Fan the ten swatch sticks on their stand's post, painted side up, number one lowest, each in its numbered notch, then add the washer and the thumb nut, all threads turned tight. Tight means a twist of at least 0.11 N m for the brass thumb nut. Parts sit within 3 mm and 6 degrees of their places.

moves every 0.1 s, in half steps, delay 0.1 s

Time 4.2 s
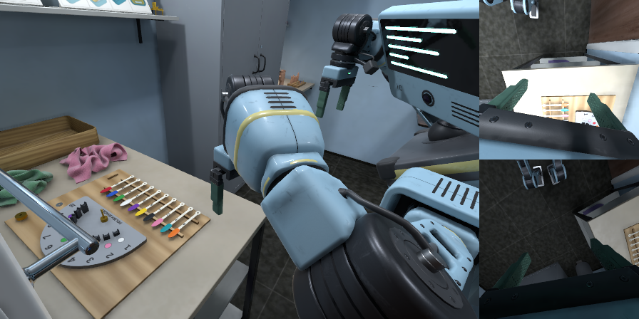C530 R572558423501600500427501432110e637528456 L506585350500600500428500431110e531547279

B510480528
B511479530
B511478531
B512477533
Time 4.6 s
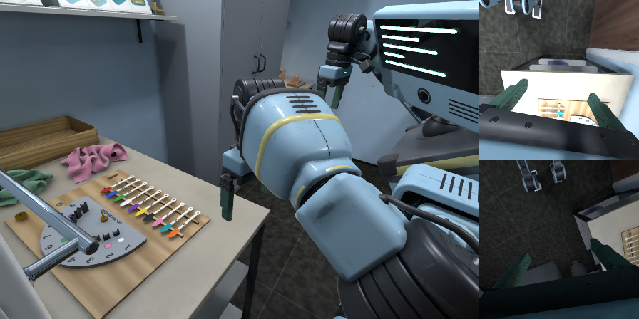C530 R570558425501600500433501426110e631528463 L511585346500600500434500425110e540547278

B513475536
B513474537
B514473538
B515472540
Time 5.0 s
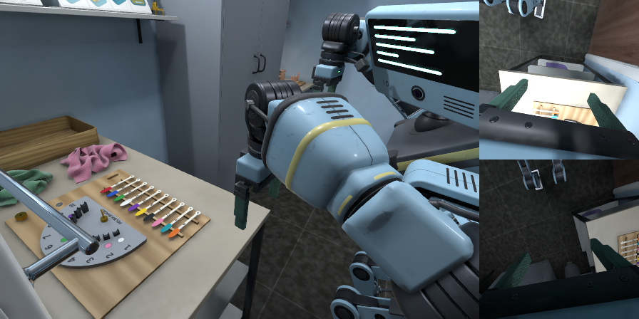C530 R566558427501600500442501419110e624528472 L516585342500600500442500418110e553547278

B515471542
B516470544
B516469545
B517468546
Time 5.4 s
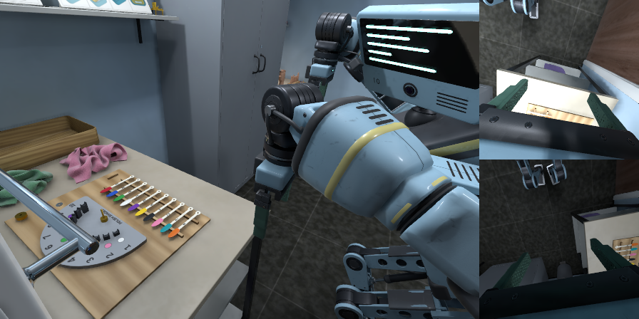C530 R562558428501600500453501412110e613528481 L523585338500600500453500412110e567547279

B518467547
B518466549
B518466550
B519465551
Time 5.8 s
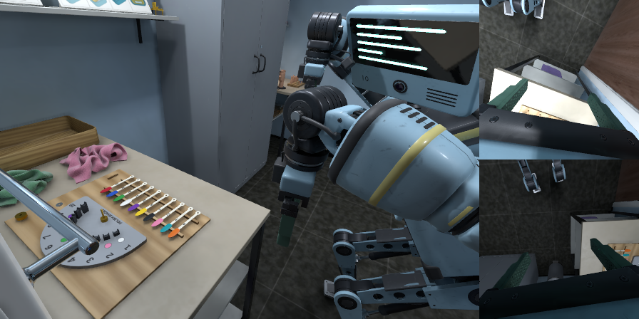C530 R557558430501600500466501406110e600528489 L531585335500600500467500406110e584547283

B520464551
B520463553
B520462554
B520462555
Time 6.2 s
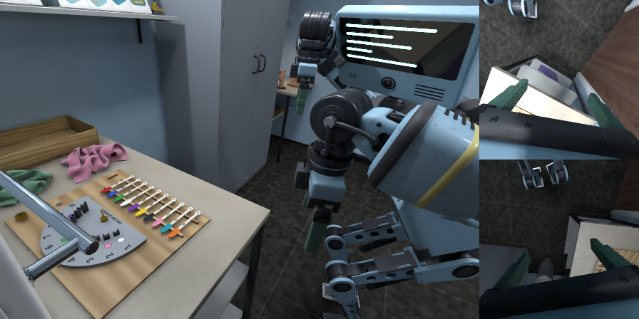C530 R551558431501600500481501402110e584528496 L541585333500600500482500402110e601547290

B521462556
B521462556
B521461556
B521460557
